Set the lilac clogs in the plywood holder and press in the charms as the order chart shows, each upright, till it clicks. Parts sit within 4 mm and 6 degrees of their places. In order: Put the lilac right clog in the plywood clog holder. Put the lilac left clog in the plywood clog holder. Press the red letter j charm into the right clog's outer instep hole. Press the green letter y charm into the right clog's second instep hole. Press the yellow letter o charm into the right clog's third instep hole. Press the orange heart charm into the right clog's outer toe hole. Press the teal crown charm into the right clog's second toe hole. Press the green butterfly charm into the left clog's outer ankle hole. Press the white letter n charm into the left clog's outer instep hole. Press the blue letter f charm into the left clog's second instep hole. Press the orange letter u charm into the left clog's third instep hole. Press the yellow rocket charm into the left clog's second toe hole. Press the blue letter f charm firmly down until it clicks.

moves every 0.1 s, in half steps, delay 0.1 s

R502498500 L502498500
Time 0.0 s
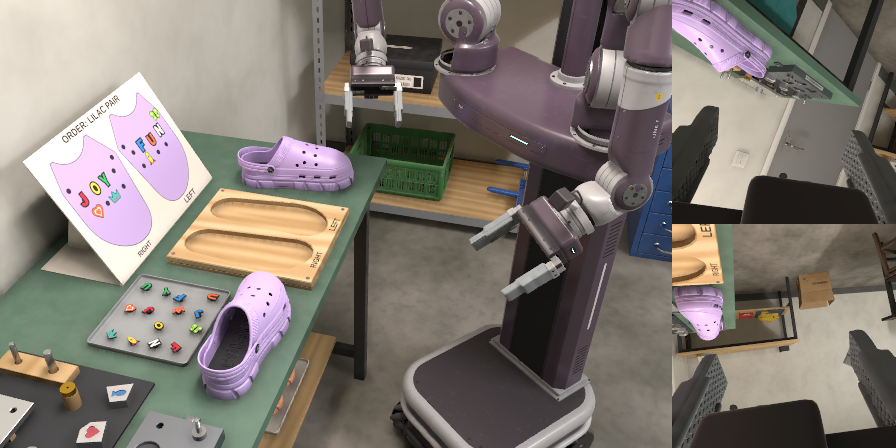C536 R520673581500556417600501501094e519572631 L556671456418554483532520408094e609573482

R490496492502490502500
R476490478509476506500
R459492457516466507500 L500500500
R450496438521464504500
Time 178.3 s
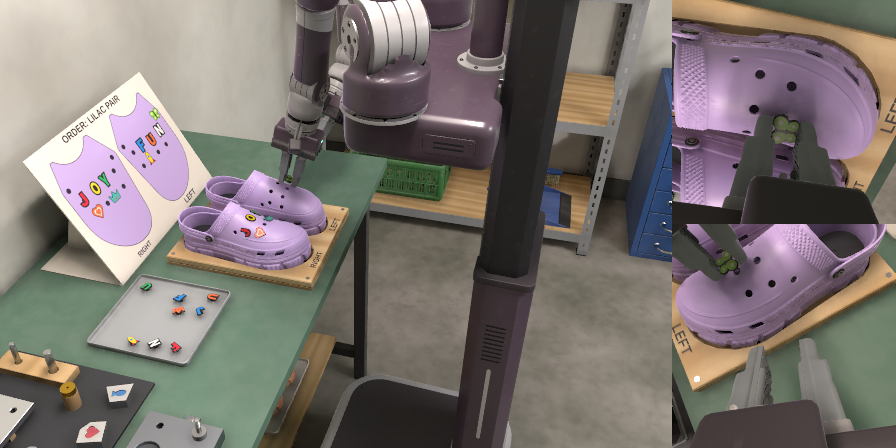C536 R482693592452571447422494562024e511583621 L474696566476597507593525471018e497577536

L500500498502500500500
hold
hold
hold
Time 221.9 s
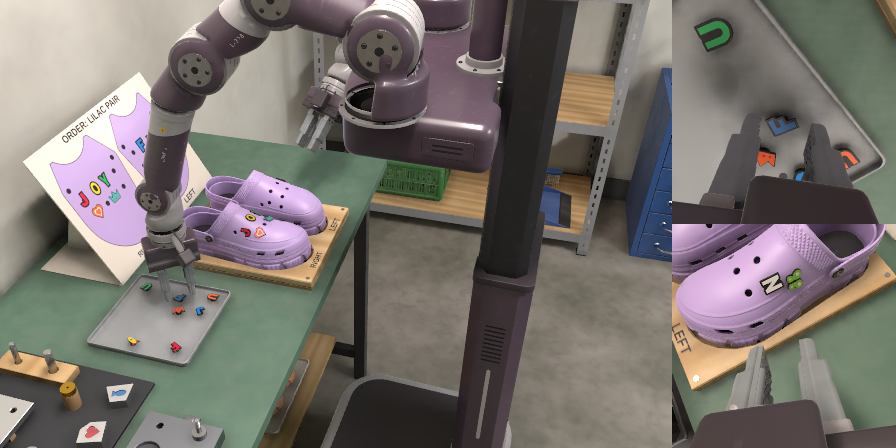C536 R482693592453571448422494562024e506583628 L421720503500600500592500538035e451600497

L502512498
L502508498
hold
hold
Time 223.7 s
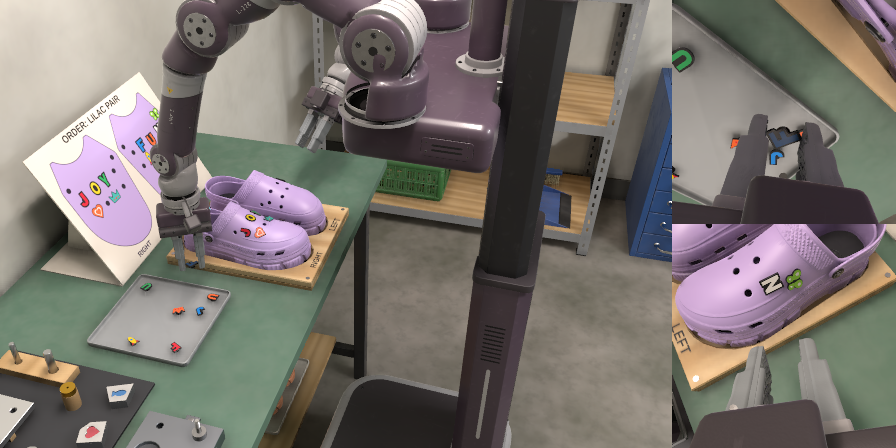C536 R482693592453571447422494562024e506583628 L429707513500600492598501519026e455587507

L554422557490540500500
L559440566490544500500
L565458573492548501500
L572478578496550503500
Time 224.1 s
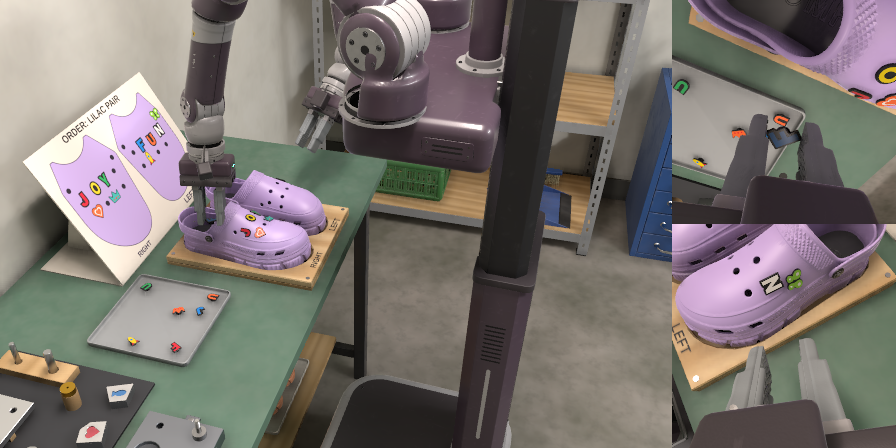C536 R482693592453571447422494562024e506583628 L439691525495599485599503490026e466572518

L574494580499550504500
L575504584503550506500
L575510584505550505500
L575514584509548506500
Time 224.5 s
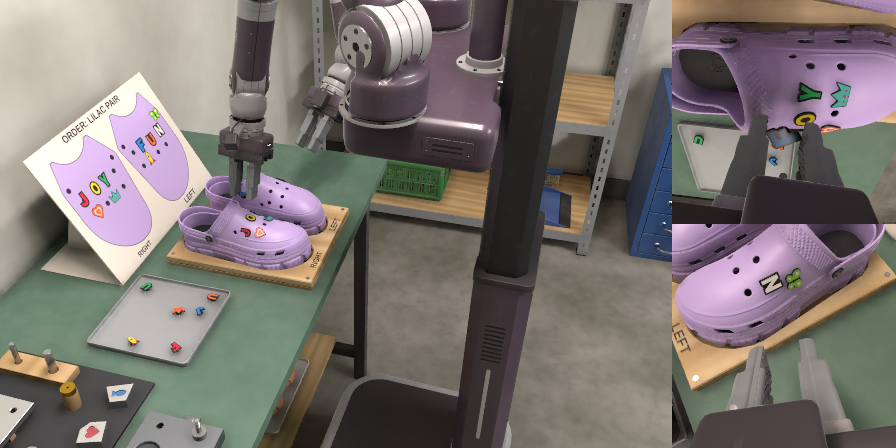C536 R482693592453571447422494562024e506583628 L456689545485598487587507452026e483570531

L572518580512546508500
L566526571513540506500
L558532558513534504500
L546526548513526504500
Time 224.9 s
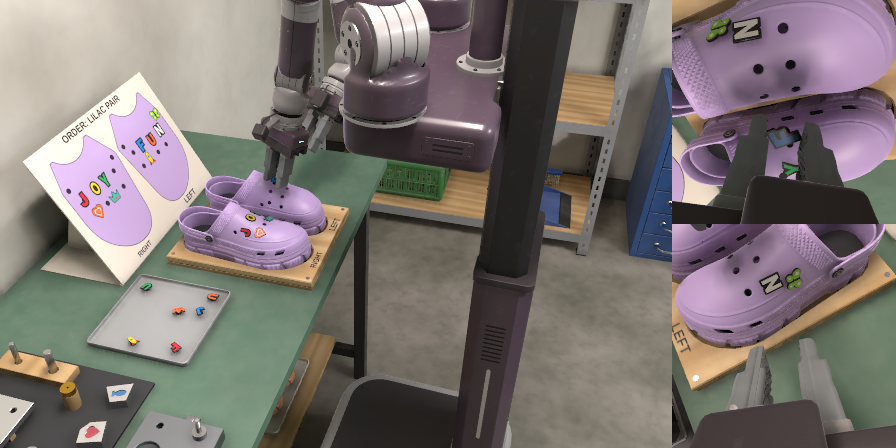C536 R482693592453571448422494562024e506583628 L468693560478597498570514430026e493574535

L534514540513520504500
L519504523
hold
hold
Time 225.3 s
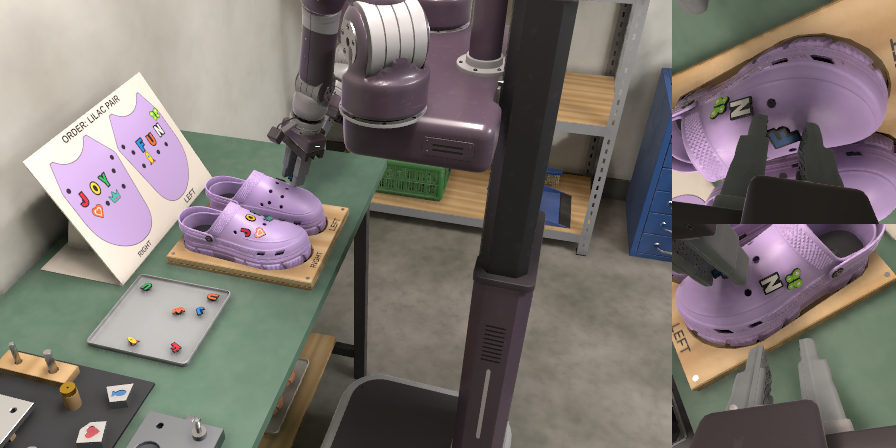C536 R482693592453571448422494562024e506583628 L475697568476597508559521422026e499579535

hold
hold
hold
L500498498
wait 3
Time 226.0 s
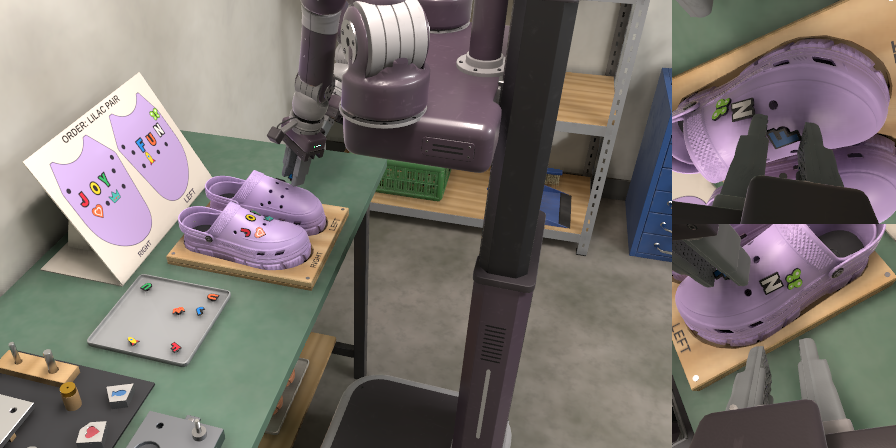C536 R482693592453571448422494562024e506583628 L475696569476597508560521422026e499579535

L491506487500502500500
L484514479500504500500
L484516483
L492512491
L498508498
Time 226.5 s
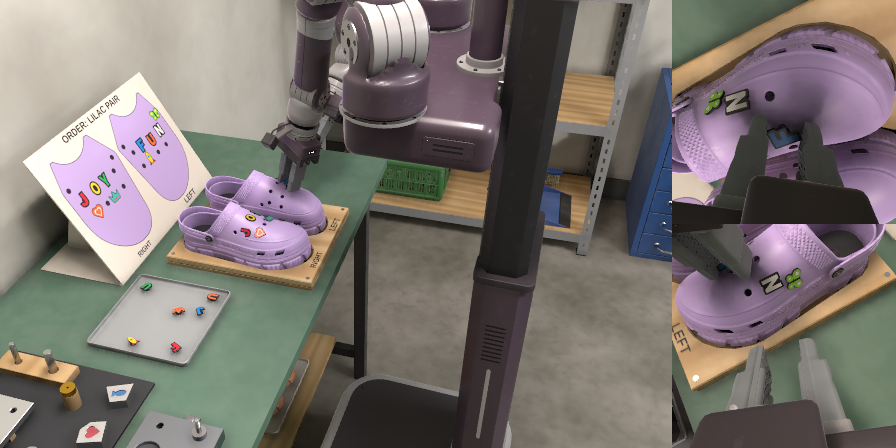C536 R482693592453571448422494562024e506583628 L472699566476597508558521421026e497582534

L500506498
L500504498
hold
hold
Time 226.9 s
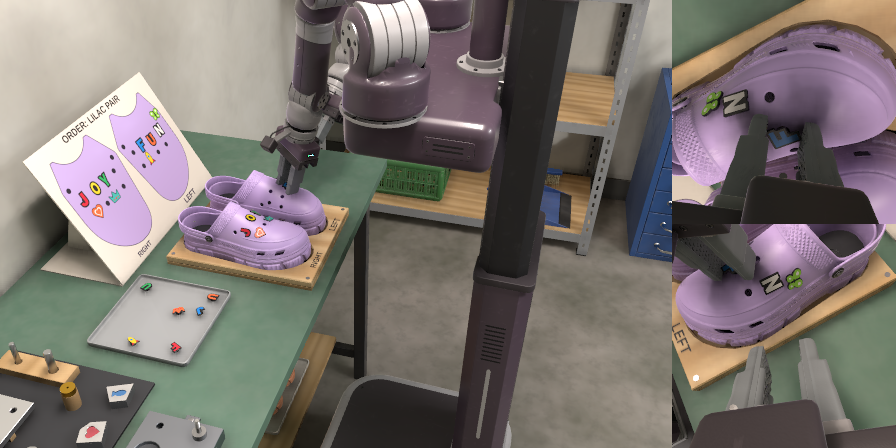C536 R482693592453571448422494562024e506583628 L472700566476597508558521421026e497582534

L502502498
L502500498500500500510
L502500498500500500507
hold
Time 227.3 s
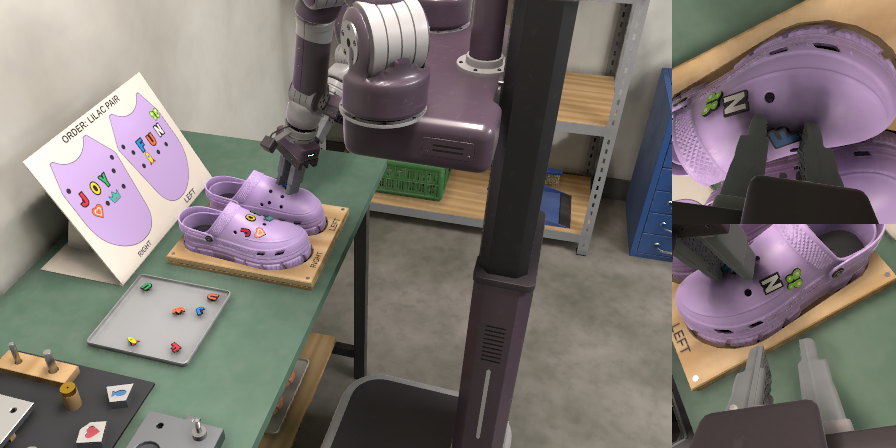C536 R482693592453571448422494562024e506583628 L472700566476597508558521421026e497582534

hold
hold
hold
hold
L503490495
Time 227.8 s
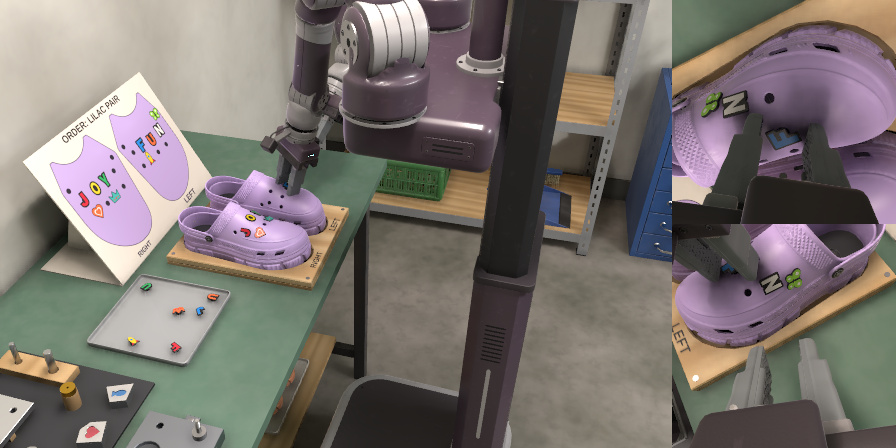C536 R482693592453571448422494562024e506583628 L472700566476597508558521421033e497582534

L505478493
L502466479497496494500
L496458460493490487500
L488458435494478477500
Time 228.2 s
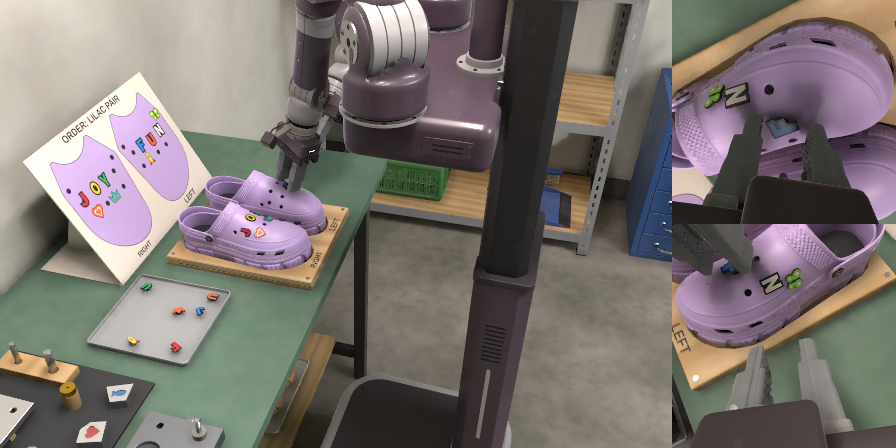C536 R482693592453571447422494562024e506583628 L473696565477597507559520422033e497578533

R499500494 L480460416494466469500
R494502479500506500500 L473464401501460473500
R489504461500514502504 L468470396512460486500
R486502450510524500500 L471478400522462500500
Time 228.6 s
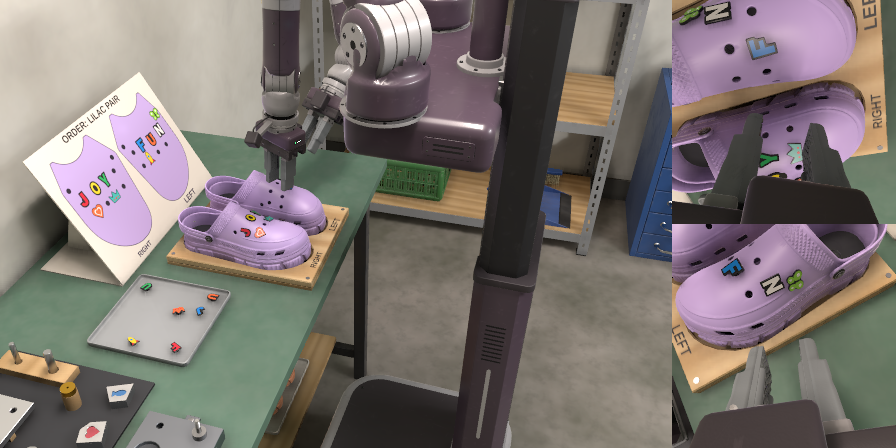C536 R481693591452571448423494563024e505584627 L468688549494600503576506436033e481564534

R488502445522532498500 L474480405530466511500e498488382
R490504449540518495500 L474482405537460503500
R492506457555494490500 L468480404544452488500
R487506462562476484500 L469482410552448476500
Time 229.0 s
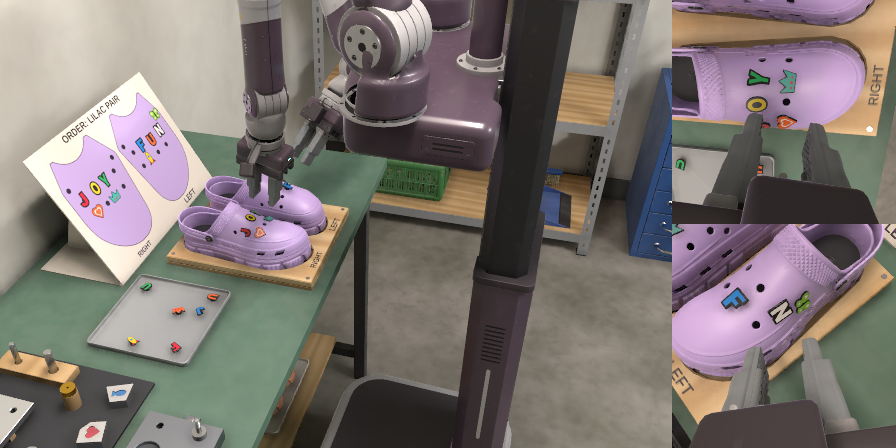C536 R479694580446578467434485573028e496583610 L462684529489597522590519461033e474560512

R487504462563468478500 L468482415558446475500
R490504459559470477500 L470484418557454481500
R491502455555478479500 L475484423552466486500
R493502454537488479500 L480490437539484493500
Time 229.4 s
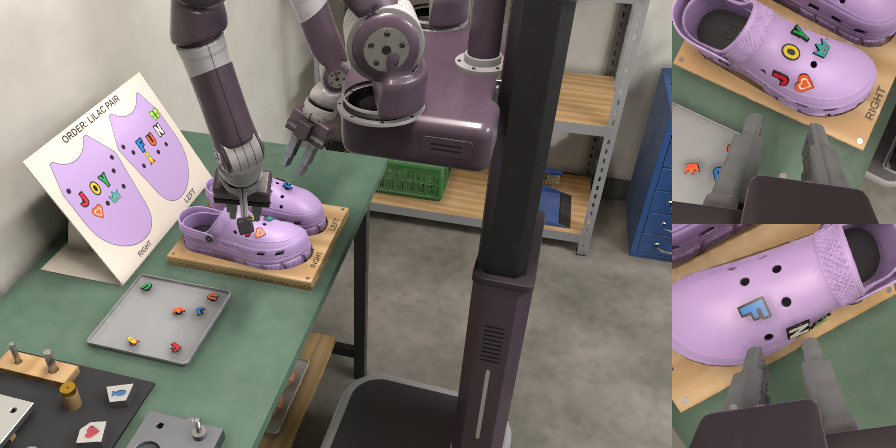C536 R476696573461592495418468548028e487575577 L455681510490583554599511501033e456564477

R492502459514500475500 L480496451526498497500
R493502475498506480500 L487500472512502500500
L495500493504502499500
L500500502
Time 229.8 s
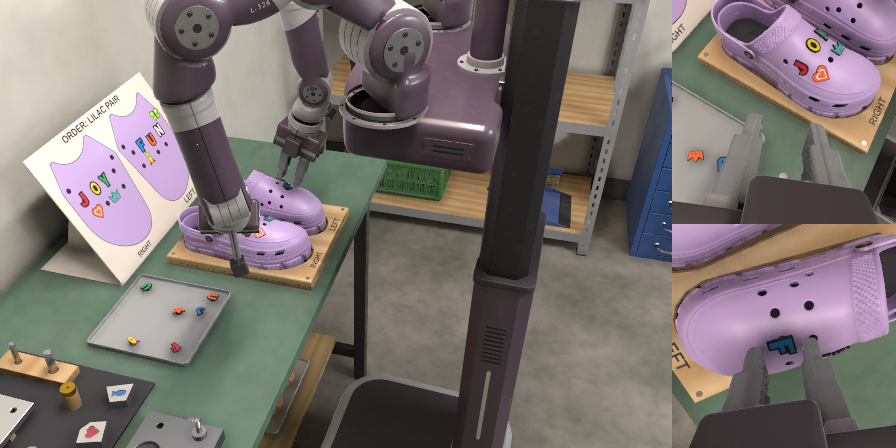C536 R474696564475596509412474540028e486572560 L451680498489571570599507509033e455570457

hold
R504498499500500500500
hold
hold
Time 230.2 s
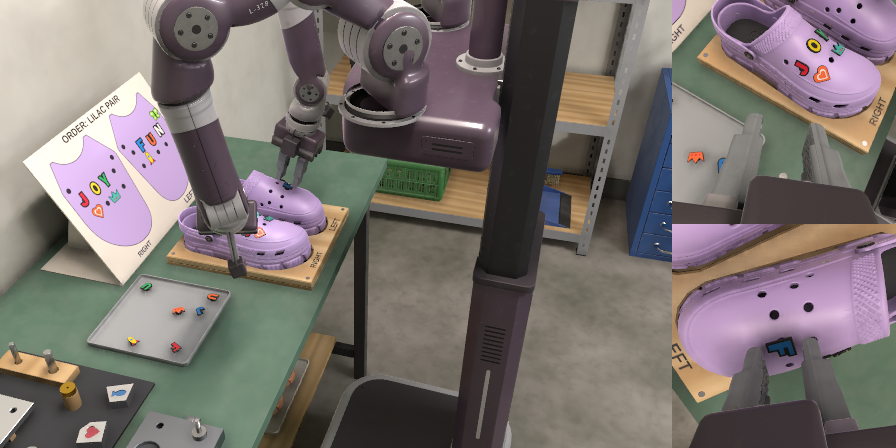C536 R474696564476597508412475541028e486572560 L451680499490571570599506508033e455571456

L505498503
hold
hold
hold
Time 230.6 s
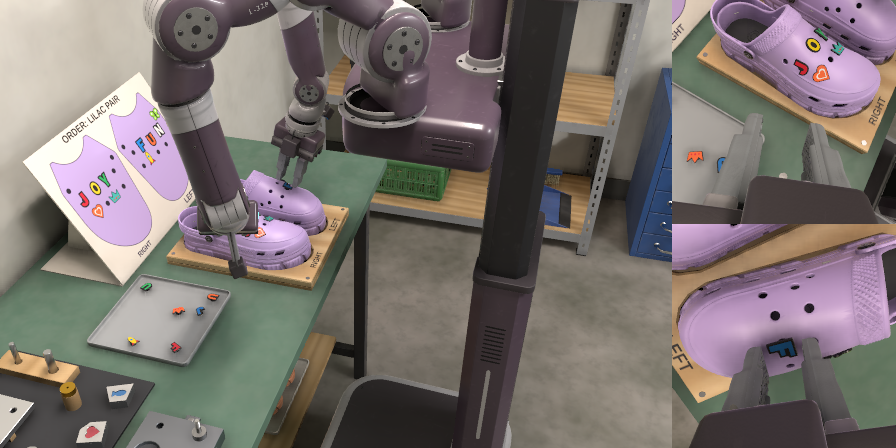C536 R474697564476597508412475541028e486572560 L451680499490571570599506508033e455571456

R500506498502504498479
R498512498504508497500
R500512500
R500506500502502500500
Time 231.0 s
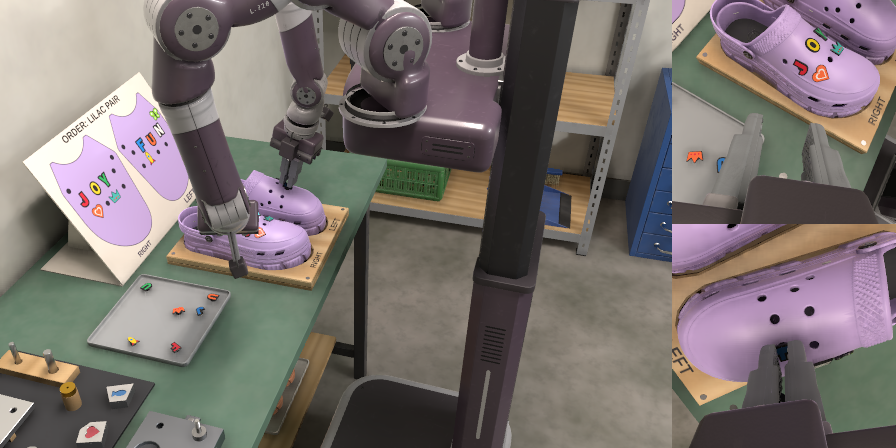C536 R474698564478597510413476543004e485573558 L451680499490571570599506508033e455571456

R502502502
R502502502
R502504502
R500506502
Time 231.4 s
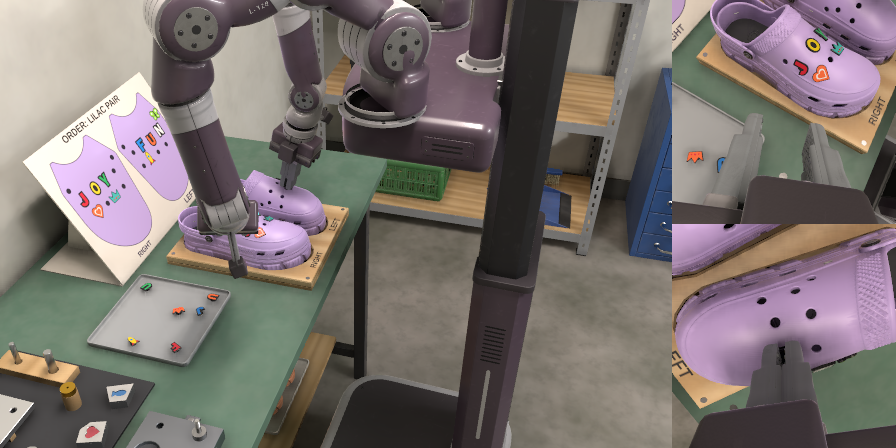C536 R473699564478597511413475544004e484574558 L451680499490571570599506508033e455571456

hold
hold
R501504504492494510500
R503504506485490519500
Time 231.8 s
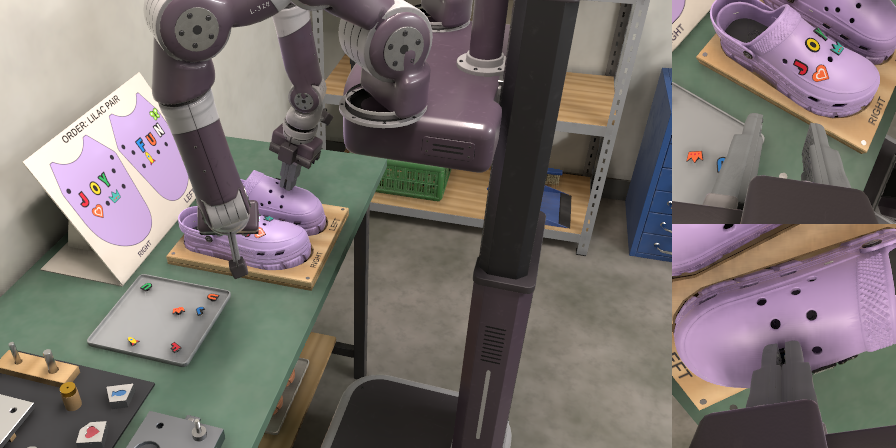C536 R473700564477597510413475543004e485575559 L451680499490571570599506508033e455571456

R503504506482490522500
R503504504482492522500
R503504504481492520500
R502504502483494519500
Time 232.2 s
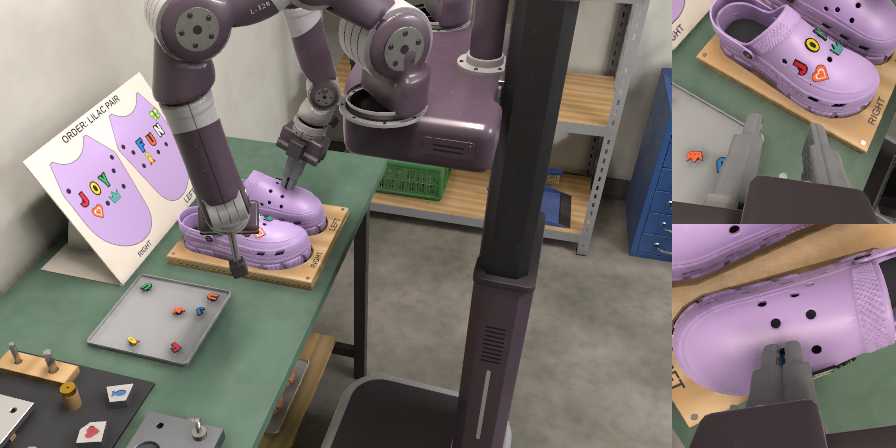C536 R474700565464593498415468541004e487577565 L451680499490571570599506508033e455571456

R498504502490496512500
R492502501497498507500
R488502502503500504500
R484502501507500503500
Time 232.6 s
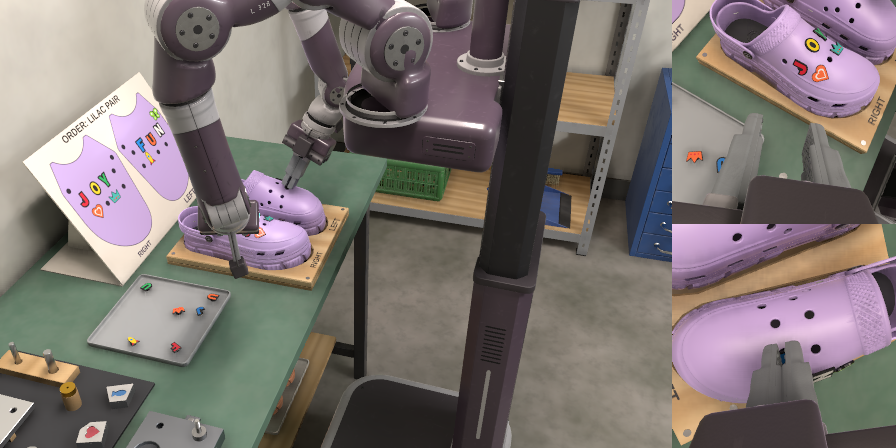C536 R474700565455589489417463541004e487581571 L451680499490571570599506508033e455571456

R482500499511500502500
R479500498513500502500 L500500502
R479500498
hold
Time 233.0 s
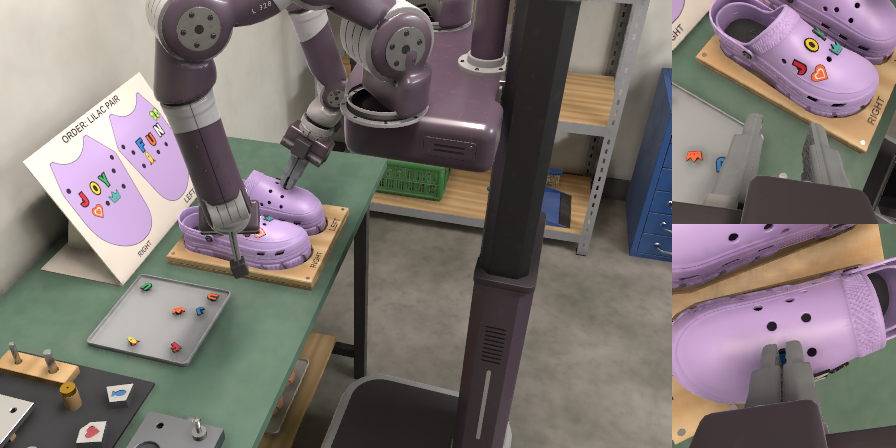C536 R472699564455589495417460538004e488580567 L451680499490571570599506508033e455571456

hold
hold
R488504502504500499500
R486504503507500497500
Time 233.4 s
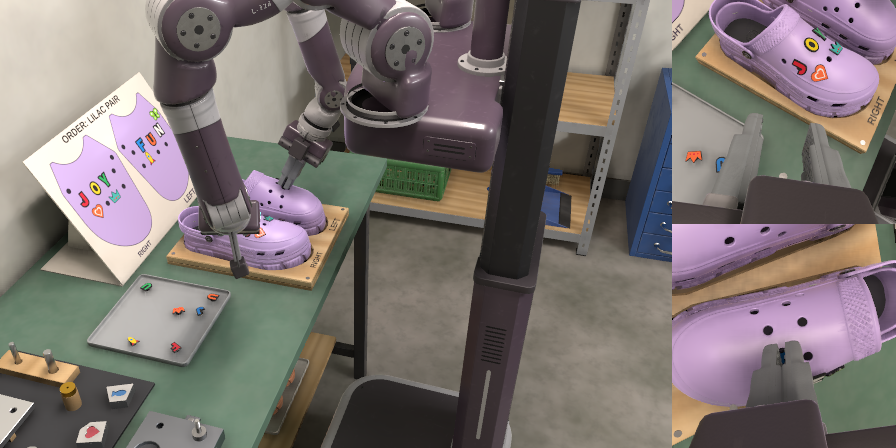C536 R472699564456589497417460538004e488579566 L451680499490571570599506508033e455571456

R482502501512500498500
R477502498514500499500
R473502497518498499500
R473504497520498496500
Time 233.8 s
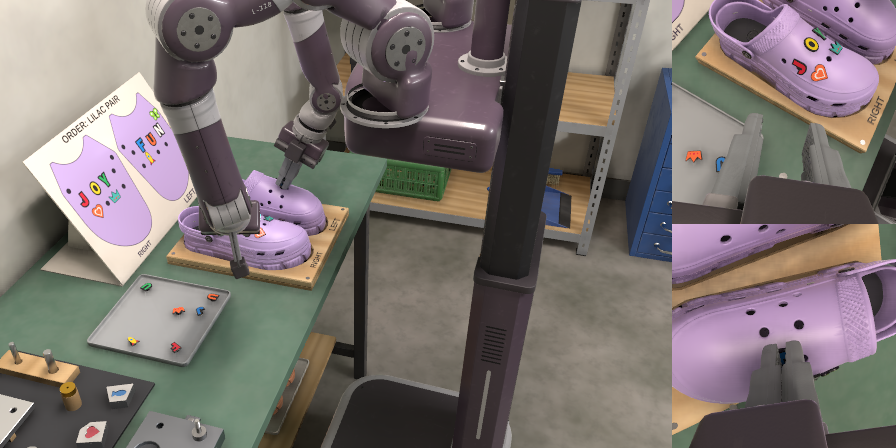C536 R471699564459591505415460534005e487578561 L451680499490571570599506508033e455571456

R471504497519498494500
R471506497517500491500
R471506499515500485500
R471508499515502483500
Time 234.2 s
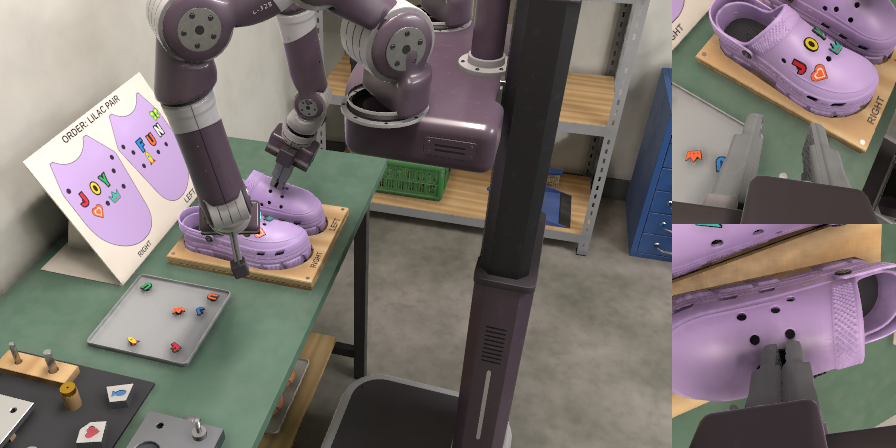C536 R467698563466592518412462528005e486576554 L452680498490571570599506508033e455571456

R480510500513502485500
R487510498510502488500
R487510498508502490500
R487512498509502492500
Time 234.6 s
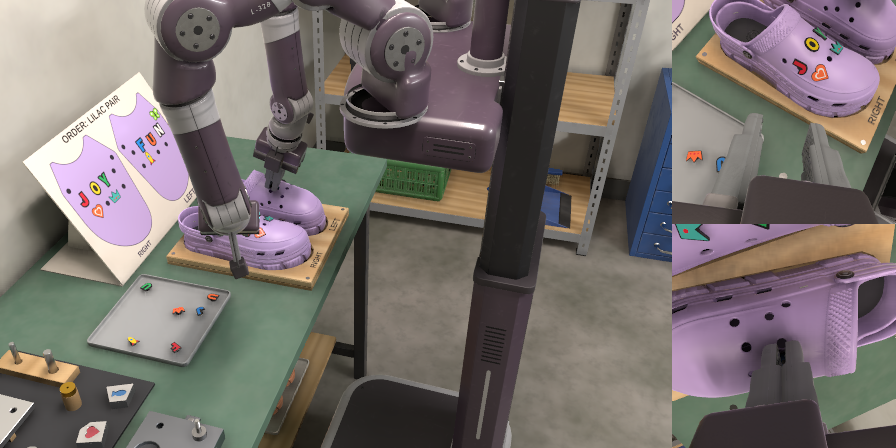C536 R465698562478594527408471527005e481575548 L451680499490571570599506508033e455571457

hold
hold
hold
R493508503493498507500
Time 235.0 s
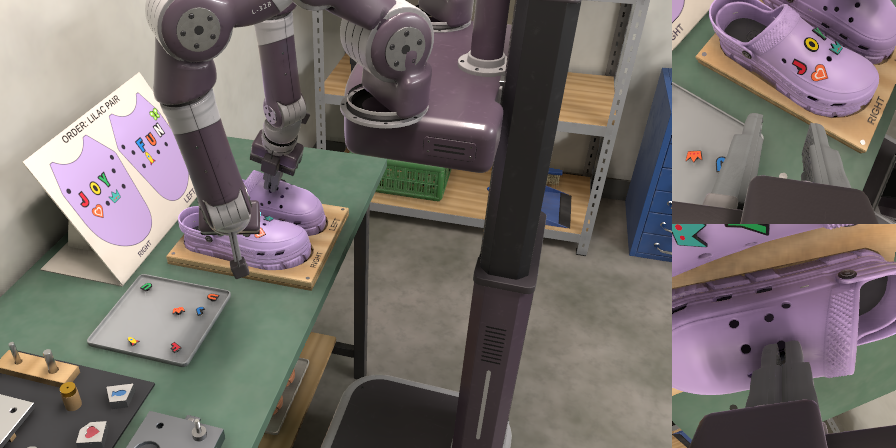C536 R465698562481593531408472527004e479576546 L451680499490571570599506508033e455571456

R497506507490496512500
R500504508488496512500
R502504510490498510500
R501506506498500502500
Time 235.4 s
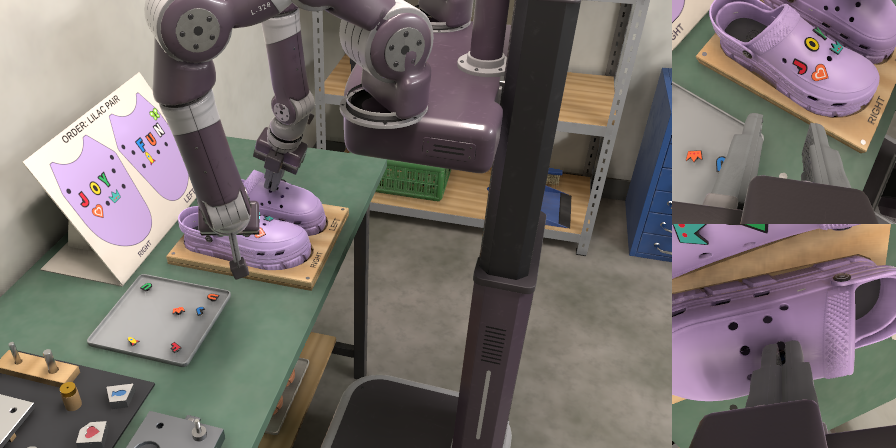C536 R465698562474593525409468527004e482576548 L451680498490571570599506508033e455571456

R498508500507502493500
R495510497512504488500
R495512493514504487500
R497516493516504487500
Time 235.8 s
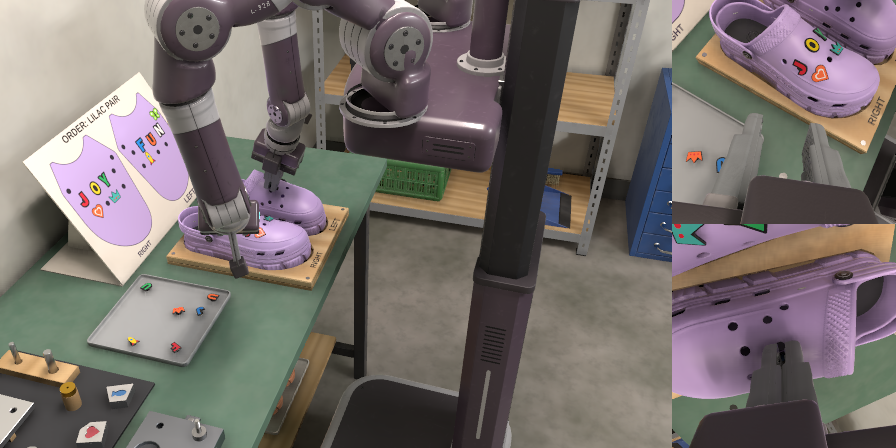C536 R465698562480593531408471527004e480576546 L451680499490571570599506508033e455571457

R497518493516506487500
R499516496508504490500
hold
hold
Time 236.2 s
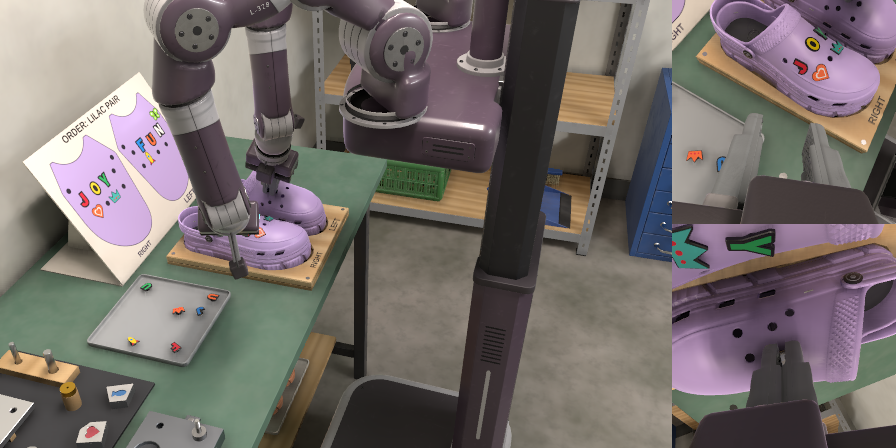C536 R464699560488590541407476528004e478579540 L451680498490571570599506508033e455571457

hold
hold
hold
hold
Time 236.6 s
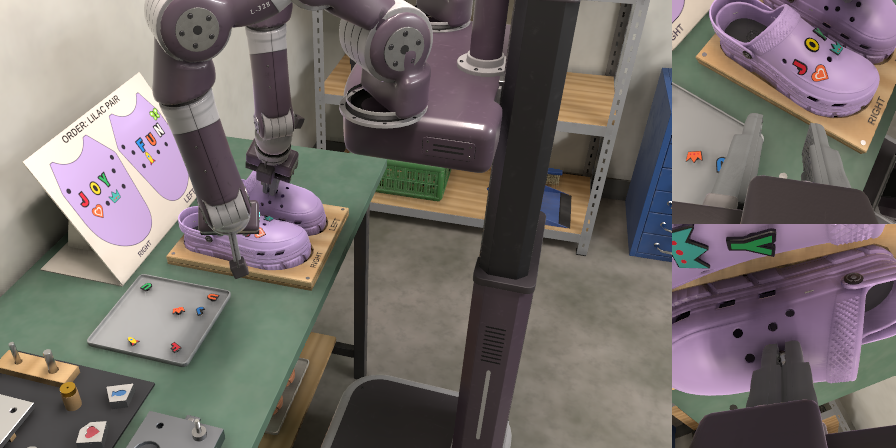C536 R464699560488590541407475528004e478579540 L451680499490571570599506508033e455571457

R501508508496494501500
R502508512494490501500
R503508516494488501500
R503508518494488501500
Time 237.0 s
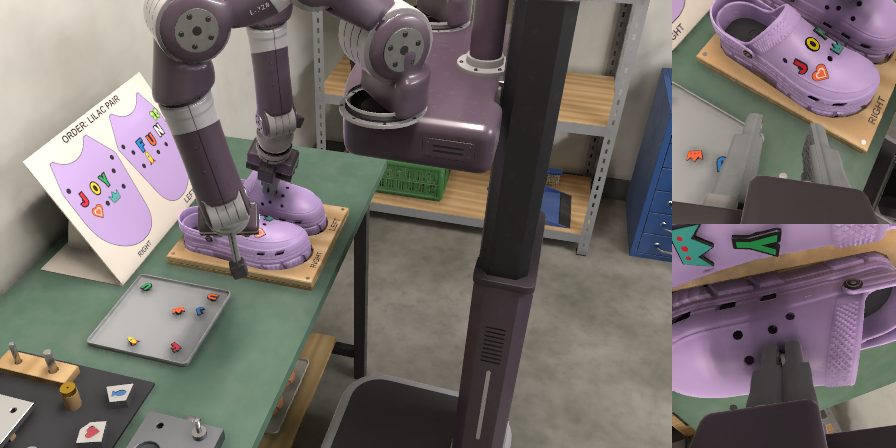C536 R464700560485592537406476523004e478578542 L451680498490570570599506508033e455571457

R502510522493488503500
R502512522489492508500
R504514522493496505500
hold
